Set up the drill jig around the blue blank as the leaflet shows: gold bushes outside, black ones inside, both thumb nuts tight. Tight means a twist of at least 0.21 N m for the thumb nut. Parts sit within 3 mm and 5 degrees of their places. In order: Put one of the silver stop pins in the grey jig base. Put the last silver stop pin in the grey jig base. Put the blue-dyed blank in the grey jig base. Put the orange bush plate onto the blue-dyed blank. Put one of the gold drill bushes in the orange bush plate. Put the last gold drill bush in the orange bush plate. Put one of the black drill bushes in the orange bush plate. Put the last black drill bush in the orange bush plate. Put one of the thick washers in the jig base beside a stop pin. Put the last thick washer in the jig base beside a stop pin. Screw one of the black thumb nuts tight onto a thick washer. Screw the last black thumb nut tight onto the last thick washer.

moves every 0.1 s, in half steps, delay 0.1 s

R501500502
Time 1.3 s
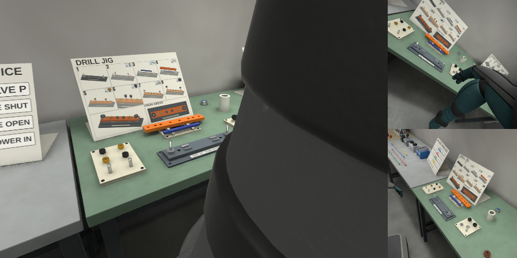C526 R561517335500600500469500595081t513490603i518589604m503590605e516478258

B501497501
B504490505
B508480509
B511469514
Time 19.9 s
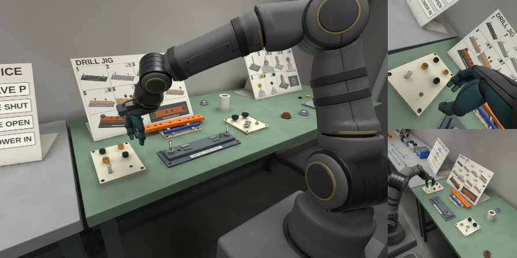C526 R457567373501600499436501577032t512517605i520562605m505562605e549500350

R427532455
R452544469500496502500
R477544484
R490536495
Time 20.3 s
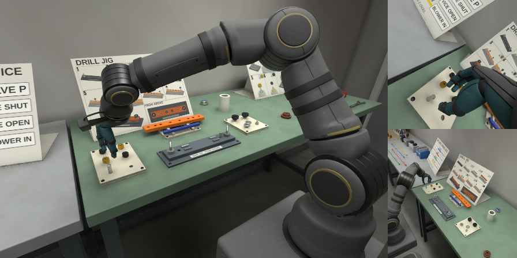C526 R445573365500600499434501575032t512517605i520562605m505562605e539506353

R498522500
hold
R502502500
hold
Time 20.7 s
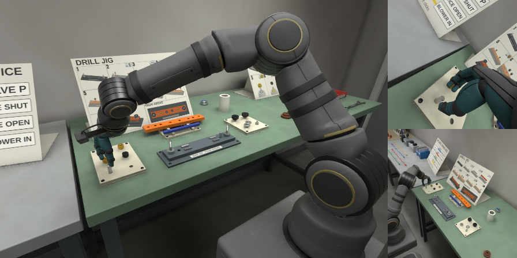C526 R444577364500600499434501575032t512517605i520562605m505562605e538506353

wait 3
R502498502
hold
hold
R504510498502498500500t500507500i500494500m500495500
R508522493t500512500i500489500m500489500e496504504
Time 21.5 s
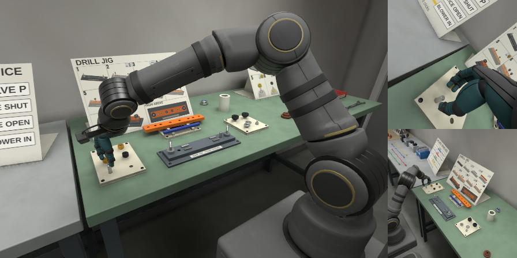C526 R444577364500600499434501575030t512518605i520561605m505561605e539506353

R508528493t500512500i500488500m500488500
R506526498t500502500i499498500m500499500
Rt501507498i499496499m500498499
Rt500503500i500496500m500496500
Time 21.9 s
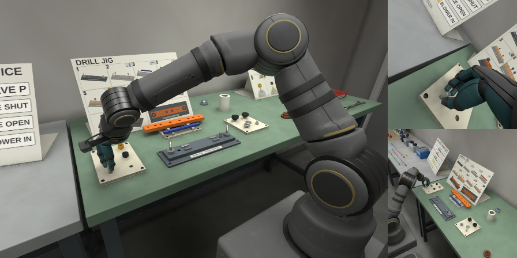C526 R445582363500600500433500574012t513528604i520552605m505553605e538507353

Rt500504499i500497499m500497499
Rt500506498i500496499m500497499
Rt500499500i500499500m501500500
Rt500502500i500498500m500498500
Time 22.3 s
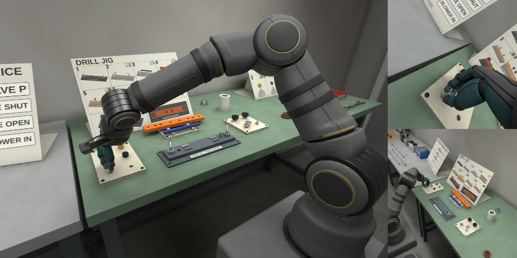C526 R445582363500600500433500574005t513532604i520548605m505550605e538507354

Rt501505499i499496499m500496499
Rt501507498m500497499
Rm500497499
Ri499496499
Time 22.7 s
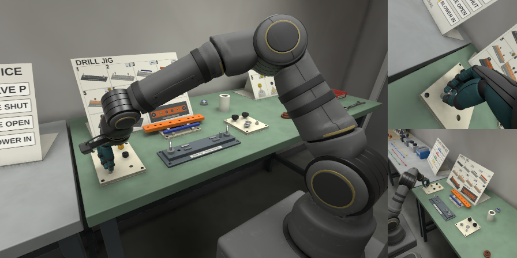C526 R445582363500600500433500574003t513532604i520547605m505548605e538507354

R500490502
R500478502
R502464502
R502452502
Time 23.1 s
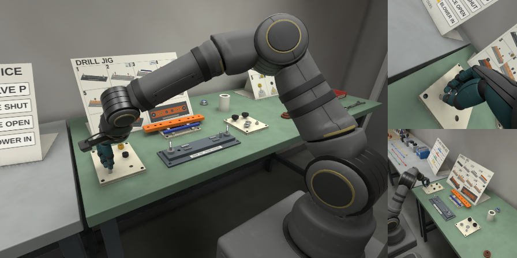C526 R445579364500600500433500574003t513532604i520547605m505548605e539506353

R506436504500504500500
R515426511500506500500
R544432525500508500500
R571448543500508500500
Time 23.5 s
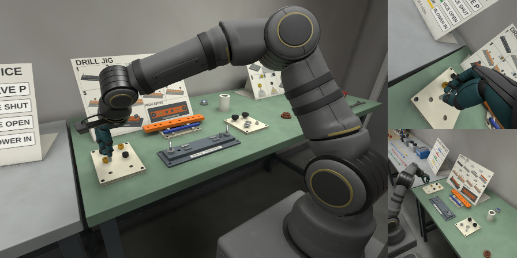C526 R449567366500600500436500577003t513532604i520547605m505548605e543503350

R596470558500510498500e580458465
R609486565500510498500e581460450
R615496568500510498500
R617498568500510498500
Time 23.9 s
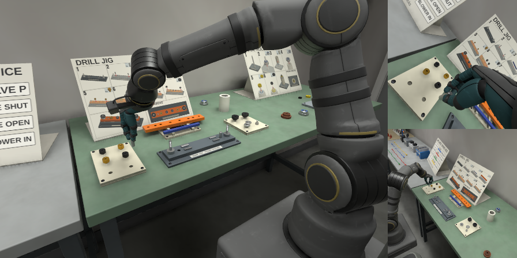C526 R465564375500600500440500580003t513532604i520547605m505548605e557495342

R617502566500512498500
R611504565500512498500
R594516558500512500500
R575530547
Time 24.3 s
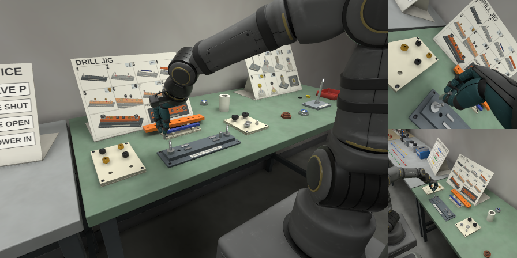C526 R483565386501600500445500583003t513533604i520547605m505548605e559493322

R548546531500506500500
R525554516
R508548505
R502536502
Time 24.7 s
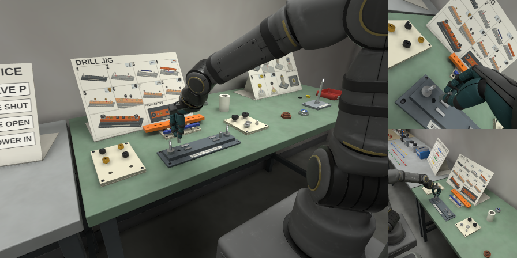C526 R489574390501600500447500585003t513533604i520547605m505548605e559493324

R500520500
hold
hold
hold
